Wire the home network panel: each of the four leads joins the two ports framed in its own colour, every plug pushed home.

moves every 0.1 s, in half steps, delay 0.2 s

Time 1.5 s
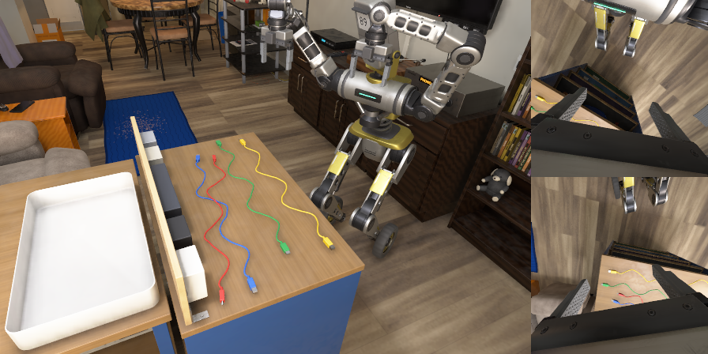C536 R512607576501600500575499434110e529581640 L591610546500600500575500434110e657575524

hold
B500500505
B500500516
B500500532
R501500498 B500500547
R502500496 B500500559
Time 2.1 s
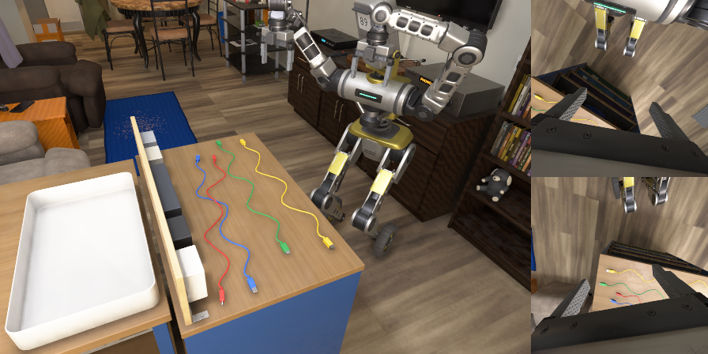C536 R513607571501600500578499438110e528581635 L594610545500600500578500437110e661575526

L503500499 B500500567
B500500571
B500500570
B500500566
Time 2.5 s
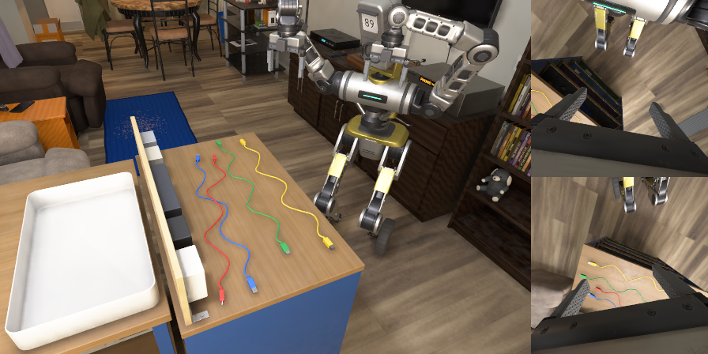C536 R523607549501600500589499454110e524581615 L607610540500600500589500454110e676575534

B500500558
B500500546
B500500532
R499500501 L497500500 B500500516
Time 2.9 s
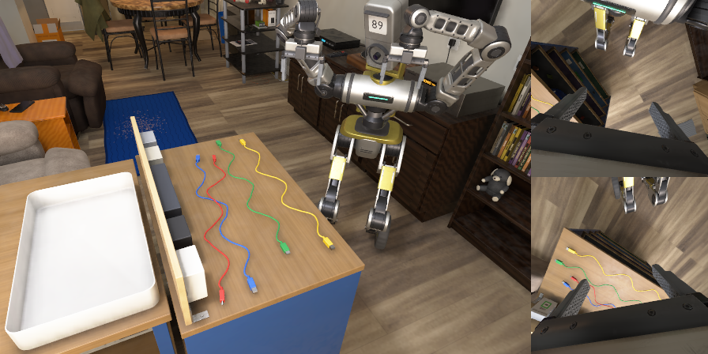C536 R534607532501600500595500470110e524581598 L619610537500600500595500470110e688575544

R497500503 B504500504
B512500498
B523500499
B534500500
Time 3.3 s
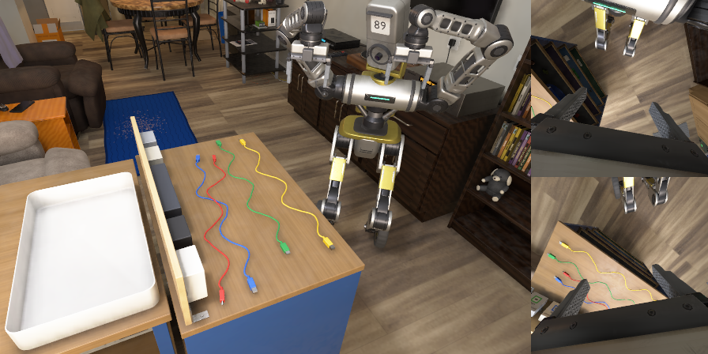C536 R536607529501600500596499473110e524581593 L620610536500600500596500472110e689575544

B543500500
B551500500
B558500500
B564500501
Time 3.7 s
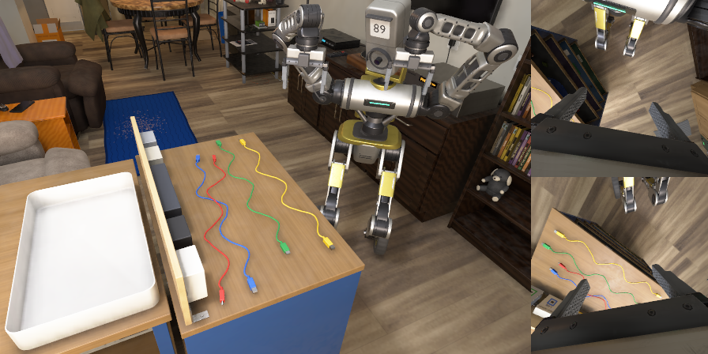C536 R531607512501600500596499472110e519581577 L615610519500600500596500472110e684575527

B567500500
B567500500
B566500500
B564500500
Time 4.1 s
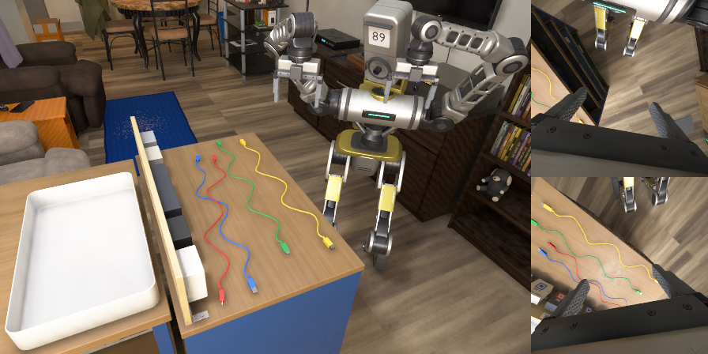C536 R523607484501600500596499473110e511581549 L607610491500600500596500472110e676575500

B560500500
B554500500
B546500500
B537500500
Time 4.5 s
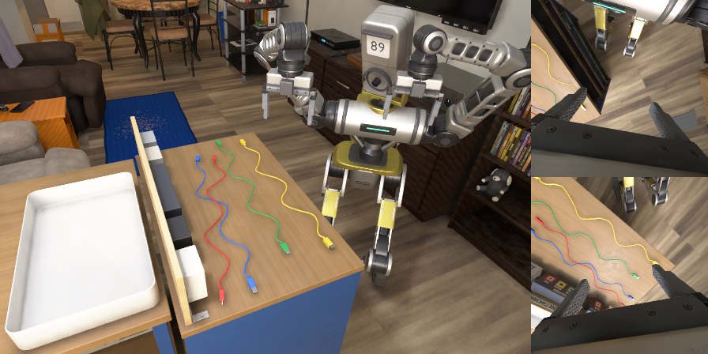C536 R515607459501600500596499473110e504581524 L600610466500600500596500472110e669575475

B527500500
B517500500
hold
B500500494
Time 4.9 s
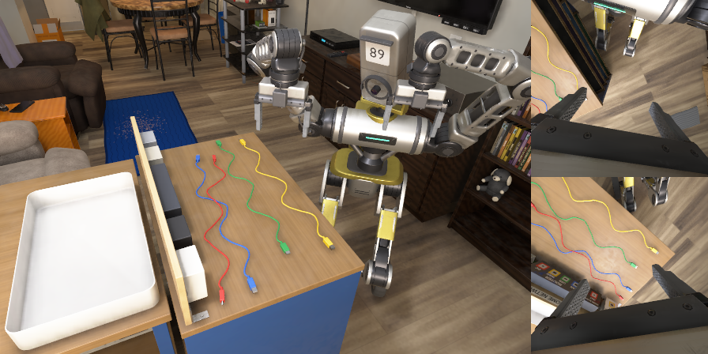C536 R512607447501600500596499473110e500581512 L596610454500600500596500472110e665575462

B499500484
B500500472
B500500461
R499500501 L499500501 B500500451
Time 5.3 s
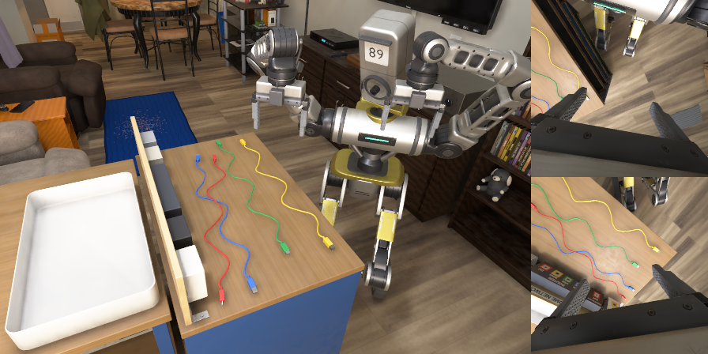C536 R509607451501600500595500468110e500581516 L593610454500600500595500468110e663575460

B501500443
R499500502 B501500436
L498500499 B500500429
B500500424
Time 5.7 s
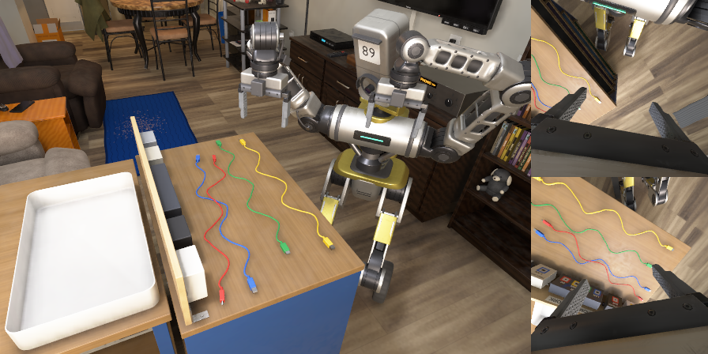C536 R498607467501600500588499453110e500581533 L582610456500600500588500453110e651575450

B500500422
R500500500 B500500421
B500500421
B500500423
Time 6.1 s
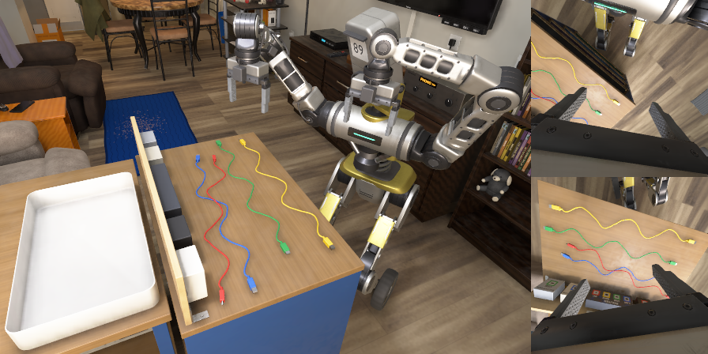C536 R488607493501600500575499434110e505581556 L566610463500600500575500434110e632575441

B500500427
B500500432
B500500438
B500500446
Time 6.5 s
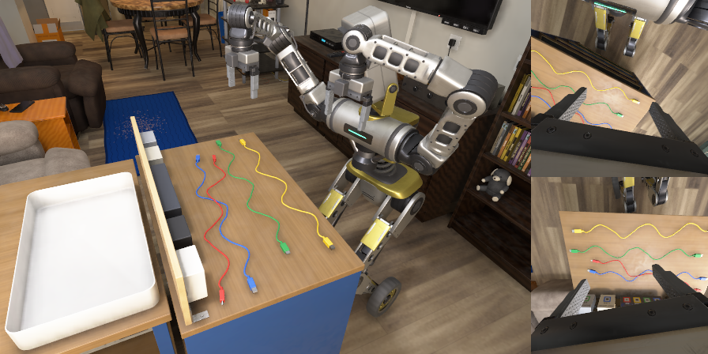C536 R484607519501600499559499419110e514581577 L554610472500600500559500419110e613575436

B500500455
R500500498 B500500465
B500500476
B500500488
